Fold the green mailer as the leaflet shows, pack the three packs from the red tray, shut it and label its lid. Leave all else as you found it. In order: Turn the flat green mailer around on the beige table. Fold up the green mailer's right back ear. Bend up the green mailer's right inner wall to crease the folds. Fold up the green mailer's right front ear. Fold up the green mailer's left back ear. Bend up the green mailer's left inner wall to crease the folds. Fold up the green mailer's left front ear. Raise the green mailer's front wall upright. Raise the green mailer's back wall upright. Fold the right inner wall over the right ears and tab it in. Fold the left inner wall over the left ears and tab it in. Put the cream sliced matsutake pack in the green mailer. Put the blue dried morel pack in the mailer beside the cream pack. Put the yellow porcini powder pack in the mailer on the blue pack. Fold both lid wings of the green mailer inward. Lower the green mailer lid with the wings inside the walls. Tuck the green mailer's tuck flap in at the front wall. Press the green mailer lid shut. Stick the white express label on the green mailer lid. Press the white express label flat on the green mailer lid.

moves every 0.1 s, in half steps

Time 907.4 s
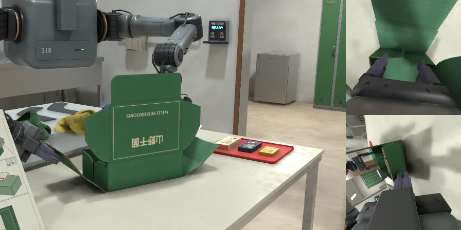C511 R420593548567558546452581466012e314512549 L495597601500600500554500416080e512501667

R529490522507500490540
R533494526508500488540
R535500528507500490540
R536504529508500491535e521512495
R543500533505500491500
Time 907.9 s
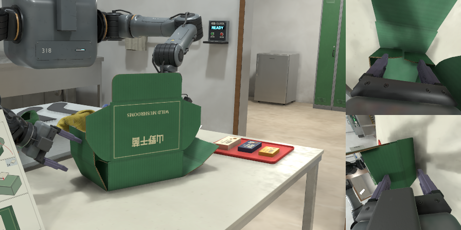C511 R430592555572548550460588472084e318516548 L495597601500600500554500416080e512501667

R547496534503500494500
R545500534
R542506532
R539508529497500503500
R535506528493500510500
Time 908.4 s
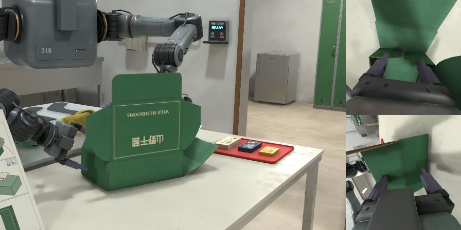C511 R441592563573546551462589473090e326520547 L495597601500600500554500416080e512501667

R529504522485500524497
R522504518477500533494e552460483
R514504514471498539500e562456484
R509504508471498542488e573456487
R506508506470500543500
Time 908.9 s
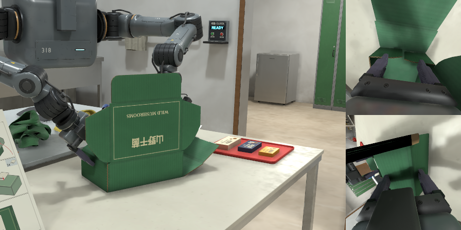C511 R447593567554575538438566457078e340511543 L495597601500600500554500416079e512500667

R503514506470500543490
R500522503468500545500
R499526501468500545489
R494534497468500545500e621470527
R496536499473500540500
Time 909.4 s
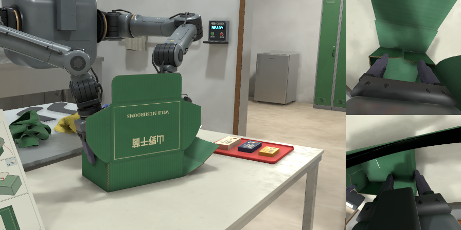C511 R448598567517598512420521444058e369502546 L495597601500600500554500416079e512500667

R496524499484500523500
R493510499495500509500
R493506499
hold
hold
